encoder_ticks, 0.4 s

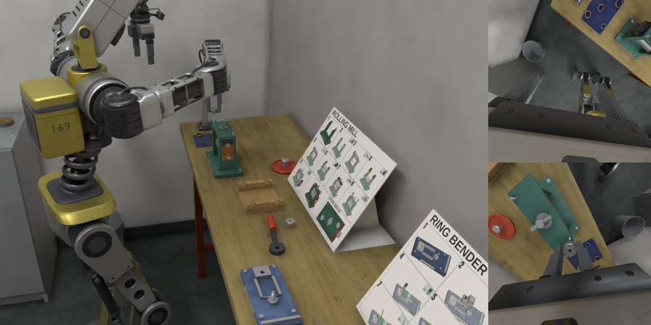R joints 94 -12 -91 52 -86 91 -168, 483 105 194, 0 0 -100, -78 63 0, 26. L joints 126 74 -95 112 -69 113 -138, 339 342 342, 0 0 -100, 0 -100 0, 110. Torso joints 441. Base. Camera -307 -1277 815, 49 74 -46, 83 -55 1
3120,1916,1013,2636,1075,3086,141,26,3479,2895,966,3327,1265,3335,478,110,441,0,0,2048

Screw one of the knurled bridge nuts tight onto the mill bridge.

3096,1923,996,2656,1056,3058,153,23,3479,2895,966,3327,1265,3335,477,110,441,0,0,2048
